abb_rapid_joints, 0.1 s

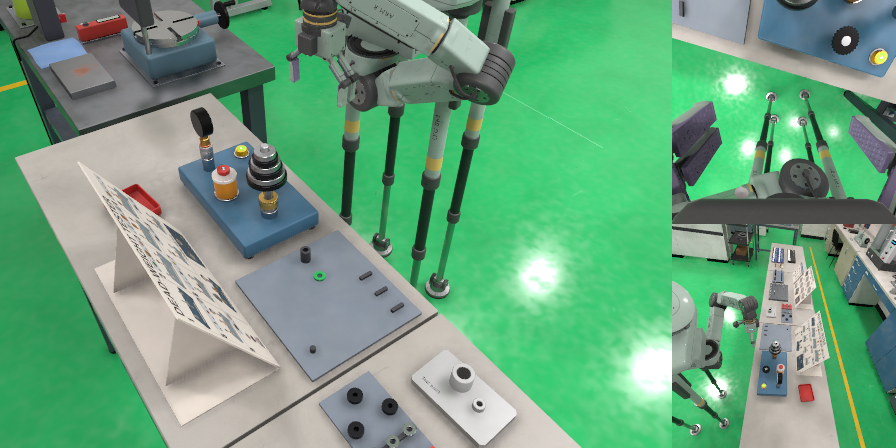R joints -79 115 39 118 40 115 117, 472 37 284, 0 0 -100, 0 -100 0, 120. Torso joints 618. Base. Camera 1271 685 908, -58 -43 -70, -62 79 2
MoveAbsJ [-79.0,114.6,39.4,118.0,39.5,115.2,117.2], vmax, fine, tool0;
g_MoveTo 120.0;
Set_torso [618.0];
Set_base [0.0,0.0,0.0];

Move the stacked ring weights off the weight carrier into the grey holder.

MoveAbsJ [-79.1,114.6,39.0,118.2,39.3,115.2,117.0], vmax, fine, tool0;
Set_base [26.7,14.4,-2.5];
